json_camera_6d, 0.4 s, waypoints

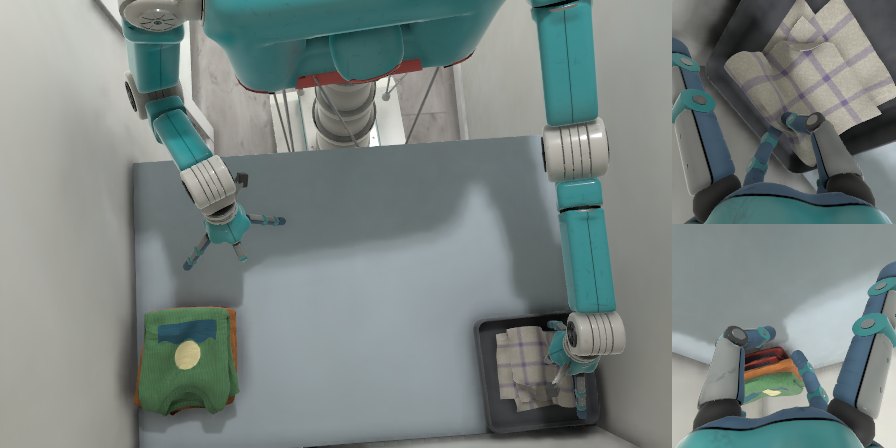R -192 45 1055, 6 52 85, 47 73 -49, 30, tips 0 -21 123, 99 0 106, 0 22 123, -99 0 106. L 436 263 1042, 14 43 89, -98 17 7, 1, tips 0 5 122, 99 0 106, 0 -9 123, -73 0 123. Base. Camera 1932, 0 -13 -99
{"right": {"position": [-0.192, 0.045, 1.055], "rotation": [0.879, -0.431, 0.202, 0.472, 0.734, -0.488], "gripper": 0.030, "thumb": [0.000, -0.021, 0.123], "index": [0.099, 0.000, 0.106], "middle": [0.000, 0.022, 0.123], "ring": [-0.099, 0.000, 0.106]}, "left": {"position": [0.436, 0.263, 1.042], "rotation": [0.122, 0.885, -0.449, -0.983, 0.170, 0.068], "gripper": 0.001, "thumb": [0.000, 0.005, 0.122], "index": [0.099, 0.000, 0.106], "middle": [0.000, -0.009, 0.123], "ring": [-0.073, 0.000, 0.123]}, "base": [0.000, 0.000, 0.000]}

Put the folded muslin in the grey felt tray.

{"right": {"position": [-0.192, 0.045, 1.055], "rotation": [0.879, -0.431, 0.202, 0.472, 0.734, -0.488], "gripper": 0.030, "thumb": [0.000, -0.021, 0.123], "index": [0.099, 0.000, 0.105], "middle": [0.000, 0.021, 0.123], "ring": [-0.099, 0.000, 0.106]}, "left": {"position": [0.438, 0.264, 1.051], "rotation": [0.114, 0.887, -0.448, -0.984, 0.162, 0.070], "gripper": 0.000, "thumb": [0.000, 0.002, 0.120], "index": [0.099, 0.000, 0.105], "middle": [0.000, -0.002, 0.120], "ring": [-0.072, 0.000, 0.123]}, "base": [0.000, 0.000, 0.000]}
